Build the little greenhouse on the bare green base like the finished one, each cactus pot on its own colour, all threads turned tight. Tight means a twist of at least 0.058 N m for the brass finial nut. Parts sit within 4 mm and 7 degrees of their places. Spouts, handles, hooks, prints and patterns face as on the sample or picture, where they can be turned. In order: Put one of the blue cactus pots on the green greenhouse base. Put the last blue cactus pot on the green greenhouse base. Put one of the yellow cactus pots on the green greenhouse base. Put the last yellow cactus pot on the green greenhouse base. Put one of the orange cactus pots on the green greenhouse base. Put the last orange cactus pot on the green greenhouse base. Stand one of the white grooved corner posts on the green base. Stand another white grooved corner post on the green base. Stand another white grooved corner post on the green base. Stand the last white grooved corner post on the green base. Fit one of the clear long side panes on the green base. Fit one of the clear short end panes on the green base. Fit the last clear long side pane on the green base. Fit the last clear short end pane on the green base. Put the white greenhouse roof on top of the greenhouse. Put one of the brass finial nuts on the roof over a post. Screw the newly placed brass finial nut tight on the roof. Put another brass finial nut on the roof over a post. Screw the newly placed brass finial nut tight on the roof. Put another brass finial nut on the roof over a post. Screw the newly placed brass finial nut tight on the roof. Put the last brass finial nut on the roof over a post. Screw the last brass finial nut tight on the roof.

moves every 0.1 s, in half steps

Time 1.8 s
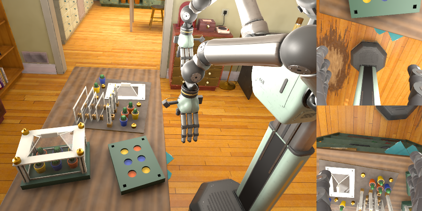C537 R543630514499600500522500402126t500425645i523574647m500574647r477574647e603537557 L538647411501600500478500598126t500576645i523426647m500426647r477426647e585543359

R503498498 L503498498
R503494498 L503494498
R503484498e496484498 L503484498e498486501
R504468499e496468498 L504470499e497472502
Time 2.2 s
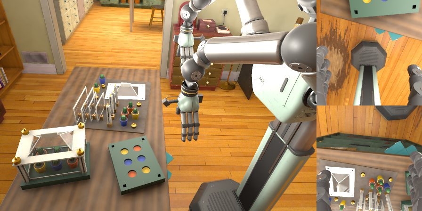C537 R543628513499600499522500402126t500425645i523574647m500574647r477574647e603536557 L538646411501600500478501598126t500576645i523426647m500426647r477426647e585542359

R504456499e496458498 L504456499e498460501
R504448499e499456496 L503448498e501456502
R502448499e499456496 L502448499e501456502
R502454499e496456495 L502454499e498460501
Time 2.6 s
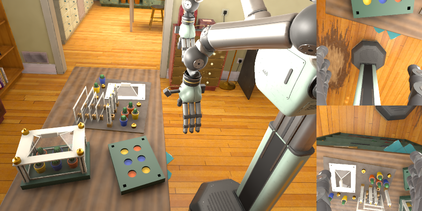C537 R543617514499600500522500402126t500425645i523574647m500574647r477574647e603527557 L539634411501600500478501598126t500576645i523426647m500426647r477426647e586532359

R503458498e495458497 L502460499e497462502
R503460498e494460499 L502462499e497462502
R503458498e494460499 L503460498e498462501
R503458498e496458498 L504458499e498460501
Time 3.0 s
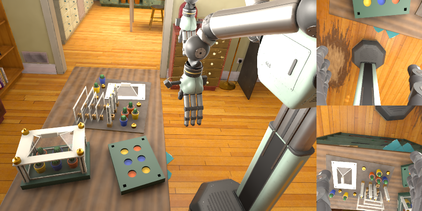C537 R543608514499600500522500402126t500425645i523574647m500574647r477574647e603518557 L538626411501600500478501598126t500576645i523426647m500426647r477426647e586523359

R504458499e496458498 L504458499e498460501
R504456499e496458498 L503458498e497460502
R503464498e492460499 L503464498e496464501
R503476498e490468500 L503476498e493474501
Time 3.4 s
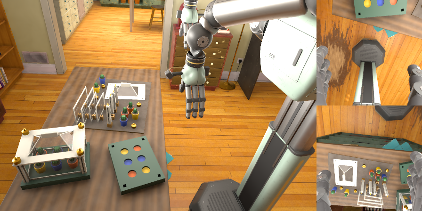C537 R543600514499600500522500402126t500425645i523574647m500574647r477574647e603509557 L539618412501600500478501598126t500576645i523426647m500426647r477426647e586514359

hold
hold
hold
hold
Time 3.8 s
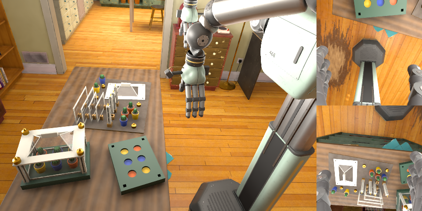C537 R543600514499600500522500402126t500425645i523574647m500574647r477574647e603507558 L538617411501600500478501598126t500576645i523426647m500426647r477426647e585513359

hold
B500499501
B503493508
R502498499 B508483520
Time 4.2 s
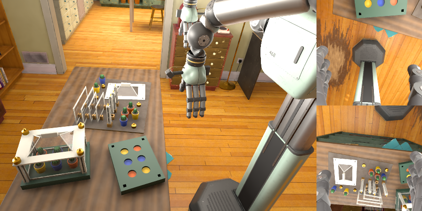C537 R541599513499600500523500403126t500425645i523574647m500574647r477574647e601507558 L539617411500600500477500597126t500576645i523426647m500426647r477426647e585513360

B513472533
B517463543
B520456552
B523451559
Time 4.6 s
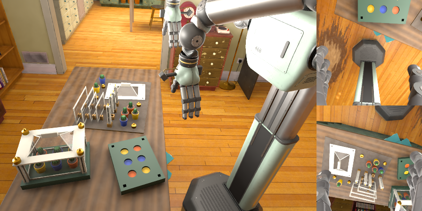C537 R520600511499600500537500407126t500425645i523574647m500574647r477574647e577507563 L532617410501600500463501593126t500576645i523426647m500426647r477426647e586513365

B526446565
B527445566
B527446566
B526448563
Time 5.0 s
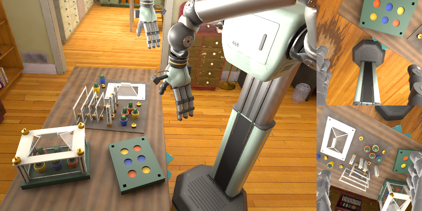C537 R492600504500600499554500416126t500425645i523574647m500574647r477574647e538507565 L524617406501600500446501584126t500576645i523426647m500426647r477426647e586513372

B523452558
B520458550
B515467540
B510476529
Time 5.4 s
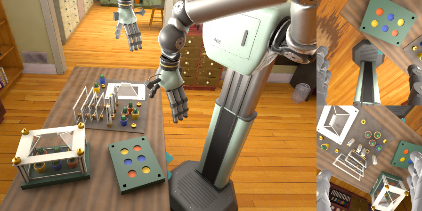C537 R473600494500600499566499425126t500425645i523574647m500574647r477574647e507507562 L518617403501600500434501575126t500576645i523426647m500426647r477426647e585513378

B506486517
hold
hold
hold
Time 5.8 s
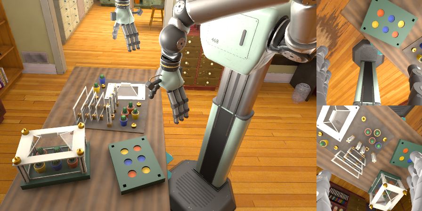C537 R472599492499600499567500426126t500425645i523574647m500574647r477574647e502507560 L519617401501600500433500574126t500576645i523426647m500426647r477426647e585513379

hold
hold
L513500490500498500500
L532500472500494500500
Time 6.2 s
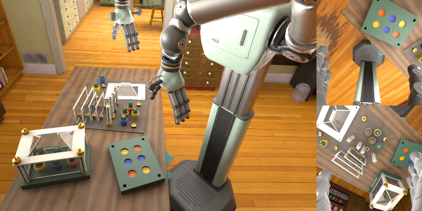C537 R471600493500600499567500426126t500425645i523574647m500574647r477574647e502507560 L520617400501600500432501573126t500576645i523426647m500426647r477426647e585513378

L556498451500490500500
L575496436500488500500
L582496430501486502500
L584498429500486500500
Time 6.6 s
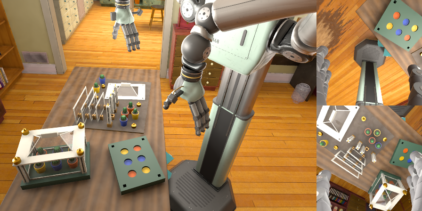C537 R472599492500600499567500426126t500425645i523574647m500574647r477574647e502507560 L535617386500600501425500567126t500576645i523426647m500426647r477426647e600513369

L581500428499486498500e581518454
L580500430500486500500e585528453
L581500428500486500500e588538454
L584498426499486498500e588536464
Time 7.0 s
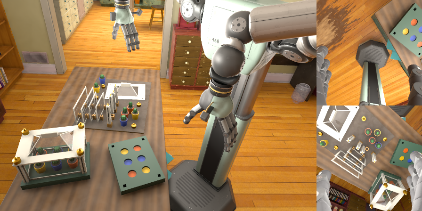C537 R471600493500600499567500426126t500425645i523574647m500574647r477574647e502507560 L550617373500600501420500559126t500576645i523426647m500426647r477426647e619518359

L584500426499486498500e584528477
L582498430499486498500e581522487
L581498431499484498500e577522491
L573498435500486500500e570522496
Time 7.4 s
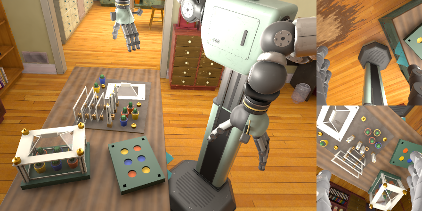C537 R472599492500600499567500426126t500425645i523574647m500574647r477574647e502507560 L569617355501600501413500549126t500576645i523426647m500426647r477426647e639524355

L565500441500488500500
L557500450499490498500
L547498460499492498500
L539498469499494498500
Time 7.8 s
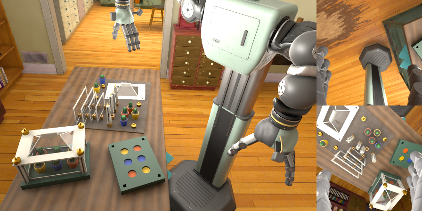C537 R471599492500600499567500426126t500425645i523574647m500574647r477574647e502507560 L581617344500600501410500543126t500576645i523426647m500426647r477426647e651529355

L530498476499494498500
L520498484
L511498494
hold
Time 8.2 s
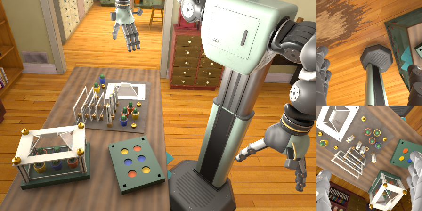C537 R471599492500600499567500426126t500425645i523574647m500574647r477574647e502507560 L584617341501600501409501541126t500576645i523426647m500426647r477426647e654532355

hold
hold
hold
L504496502
hold
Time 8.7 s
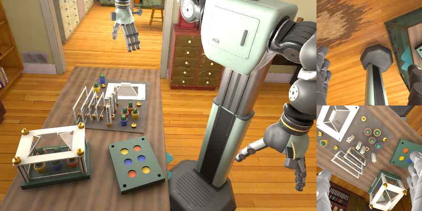C537 R471599492500600499567500426126t500425645i523574647m500574647r477574647e502507560 L584617341501600501409501541126t500576645i523426647m500426647r477426647e654531355

L502498503
hold
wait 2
Ri500505498r500505498
Ri500514493r500514493
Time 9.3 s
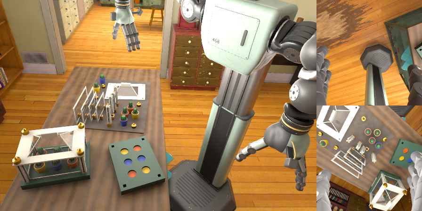C537 R471599492500600499567500426126t500425645i523576646m500574647r477576646e502507560 L584617341501600501409501541126t500576645i523426647m500426647r477426647e655531355

Ri500523487r500523487
hold
Ri500513491r500513491
Ri500509493r500509493
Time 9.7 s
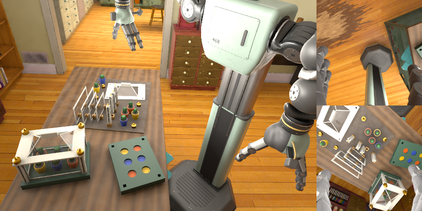C537 R471599492500600499567500426126t500424645i523598633m500574647r477598633e502507560 L584617341501600501409501541126t500576645i523426647m500426647r477426647e655531355

hold
hold
R497498510t500502500m500499500
R490504520t500505500m500495500
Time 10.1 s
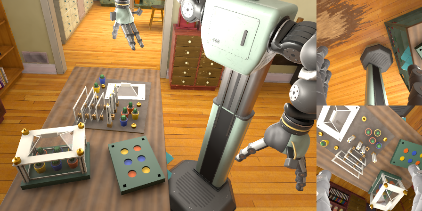C537 R471599493500600499567500426126t500426645i523603629m500573647r477603629e502507561 L584617341501600501409501541126t500576645i523426647m500426647r477426647e655531355

R480522539497500502500t500508500m500492500
R471542556494500505500t500510500m500490500
R465556568492500509500t500510500m500490500
R461564574491500512500t500509500m500490500
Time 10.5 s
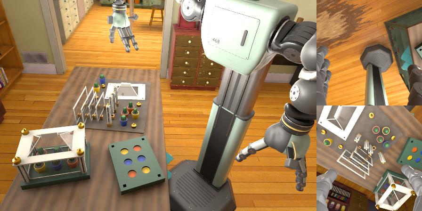C537 R465608503496600495567499426109t500435645i523603629m500562647r477603629e502516571 L584617341501600501409501541126t500576645i523426647m500426647r477426647e655531355

R463566572492500516500t500507499m500489499e518558565
R463568570490500520500t500506499m500489499e532544556
R465566568490500520500t500506500m500489500
R465566568493502521500t500507500m500490500
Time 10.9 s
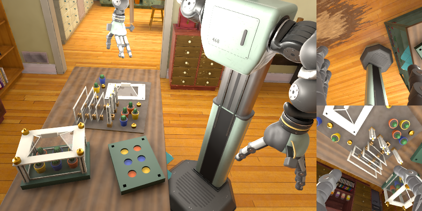C537 R454624520482598487567503426086t500444645i523603629m500547646r477603629e508527584 L584617342501600501409501541126t500576645i523426647m500426647r477426647e655531355

R463568570496502518500t500508500m500489500
R465568568498500514500t500509500m500489500
R462568568500500510500t500509500m500495500
R460568569504502505500t500509500m500496500
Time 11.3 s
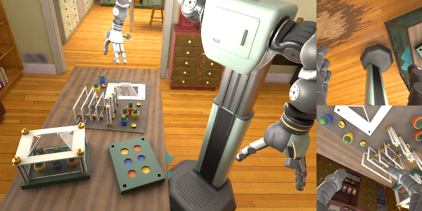C537 R445640535474595487566508425067t500453645i523603629m500537646r477603629e511530588 L584617341501600501409501541126t500576645i523426647m500426647r477426647e654531355

R462568568507502499500t500509500
R464568567508500494500t500509499m500498500
R462568565507500489500t500502499m500492499
R461568564509500485500t500513498i500497502m500475494r500497502
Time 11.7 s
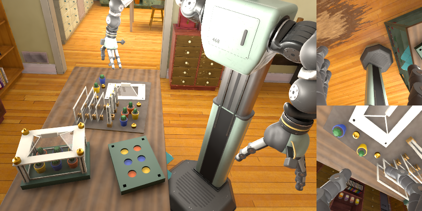C537 R436655549480598492566508425054t500460645i523603629m500532646r477603629e504537587 L584617342501600501409501541126t500576645i523426647m500426647r477426647e654531355

R461568564509500483500t500502500i500500499m500501500r500500499
R461570564509500483500t500502501i500501499r500501499
R464570564508500484500t500498501
R466568560506502485500
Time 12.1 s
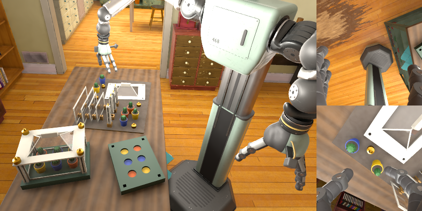C537 R428671563493600497567503426053t500464645i523603629m500534646r477603629e493553583 L584617342501600501409501541126t500576645i523426647m500426647r477426647e654531355

R469560555506502488500
R475552545504500492500
R481544538502500496500
R487534526
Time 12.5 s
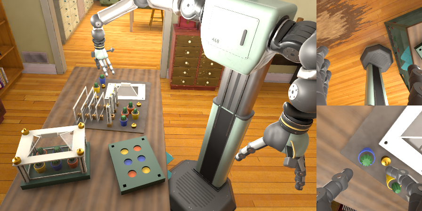C537 R422683573499600499567500426054t500463645i523603629m500535646r477603629e488572579 L584617342501600500409501541126t500576645i523426647m500426647r477426647e655531355

R494522515
R499514506
R503506500
hold
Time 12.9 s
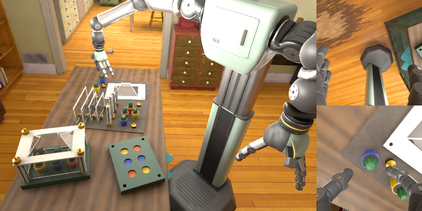C537 R422686574499600499567500426054t500463645i523603629m500535646r477603629e487576577 L584617342501600501409501541126t500576645i523426647m500426647r477426647e655531355

hold
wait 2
R506496501
hold
R506496501
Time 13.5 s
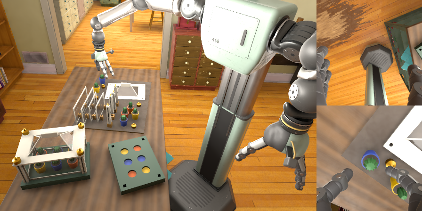C537 R422686574499600500567501425054t500463645i523603629m500535646r477603629e487576578 L584617342501600501409501541126t500576645i523426647m500426647r477426647e655531355

hold
hold
R503508495
R502518493
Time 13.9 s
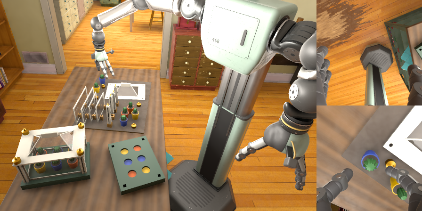C537 R422686574499600500567501426054t500463645i523603629m500535646r477603629e487576577 L584617342501600501409501541126t500576645i523426647m500426647r477426647e655531355

R503530495
R503538498500500500500
R503540498
R502532499t500502500m500499500
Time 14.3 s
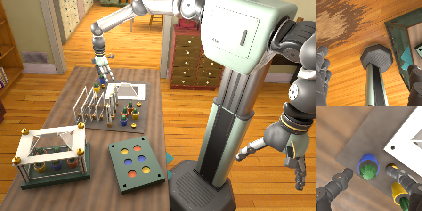C537 R422695573499600499567500426054t500463645i523603629m500535646r477603629e486583575 L584617342501600501409501541126t500576645i523426647m500426647r477426647e655531355

R503522500500500500500m500497500
R503512500t500506499i500497503m500492499r500497503
R504504499t500502500i500499500m500498500r500499500
Rt500504499i500499501m500495499r500499501
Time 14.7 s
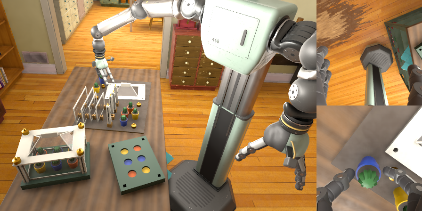C537 R422698573499600499567500426046t500467645i523602630m500530646r477602630e486586573 L584617342501600501409501541126t500576645i523426647m500426647r477426647e655531355

R503498500t500499500i500501499m500502501r500501499
Rt500501500m500500501
Rt500504501m500497501
Rt500504500m500495500
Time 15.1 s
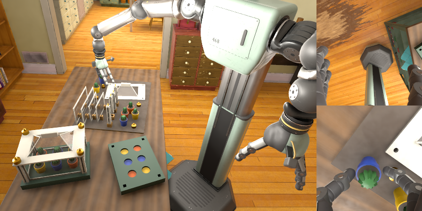C537 R422698573499600499567500426044t500468645i523601631m500530647r477601631e486586573 L584617342501600501409501541126t500576645i523426647m500426647r477426647e655531355

Rt500505500m500495500
Rt500505500m500495500
Rt500501500m500498500
Rt500504499i500501499m500493498r500501499
Rt500508498i500497502m500487496r500497502
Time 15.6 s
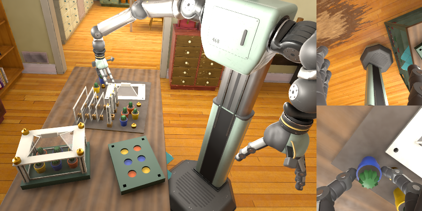C537 R422698573499600499567500426037t500471645i523600631m500526647r477600631e486586573 L584617342501600501409501541126t500576645i523426647m500426647r477426647e655531355

Rt500510497i500494505m500485495r500494505
Ri500493505r500493505
Rt500510497i500495504m500485496r500495504
Ri500496502r500496502
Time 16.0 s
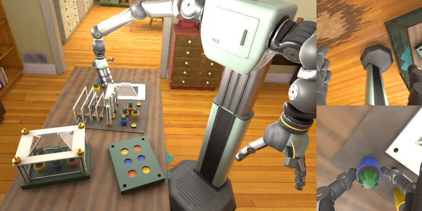C537 R422698573499600499567500426036t500472645i523591639m500525646r477591639e486586573 L584617342501600501409501541126t500576645i523426647m500426647r477426647e655531355

Ri500499501r500499501
R504494499
R504478499
R503456500
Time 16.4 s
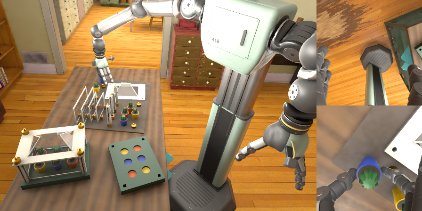C537 R422696573499600499567500426036t500472645i523588641m500525646r477588641e486585574 L584617342501600501409501541126t500576645i523426647m500426647r477426647e655531355

R503428500
R504406499
R508396494
R512396483498500501500
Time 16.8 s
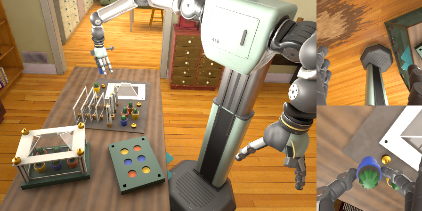C537 R422679572499600500567500426036t500472645i523588640m500525646r477588640e488570579 L584617342501600500409501541126t500576645i523426647m500426647r477426647e655531355

R521408458498500504500
R535426434498500507500
R545444419496500511500
R550456412494500515500
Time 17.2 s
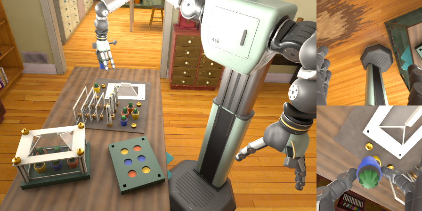C537 R428663559493600498567503426036t500472645i523588640m500525646r477588640e493552583 L584617342501600500409501541126t500576645i523426647m500426647r477426647e654531355

R551468409491500515500e531460516
R550476405490500516500
R548482406488500517500
R548486406487500516500
